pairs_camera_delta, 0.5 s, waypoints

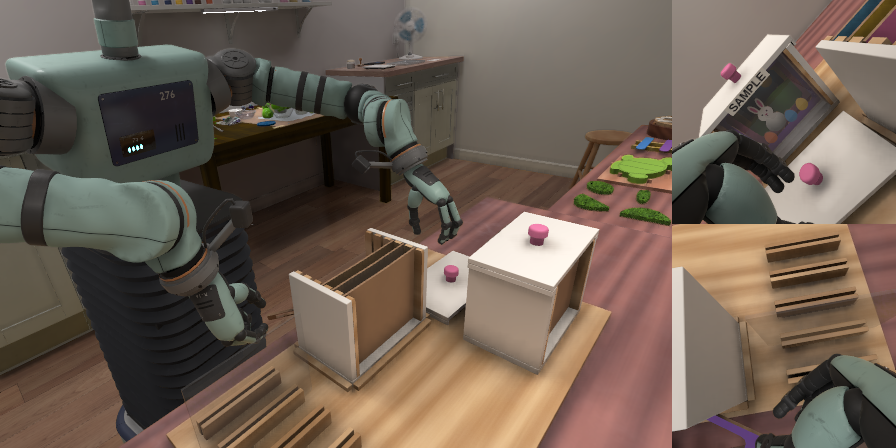R -100 121 542, 36 21 91, 15 95 -28, 10, tips 13 24 104, 13 55 105, 6 37 63. L 162 15 707, 7 90 43, -72 -25 64, 38, tips 13 -14 104, 18 -64 105, 4 -65 105. Base. Camera 1207, -7 -90 -43

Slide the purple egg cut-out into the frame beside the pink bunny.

R: position x=+10 y=+5 z=+27 rotation rx=-0.1 ry=-0.5 rz=-0.2 grip=+1 thumb thumb_x=+0 thumb_y=+0 thumb_z=+0 index index_x=+0 index_y=+0 index_z=+0 middle middle_x=+0 middle_y=+0 middle_z=+0 | L: position x=+0 y=+0 z=+0 grip=+1 thumb thumb_x=+0 thumb_y=+0 thumb_z=+0 index index_x=+0 index_y=+0 index_z=+0 middle middle_x=+0 middle_y=-1 middle_z=+0 | base forward=+0 left=+0 turn_left=+0.0
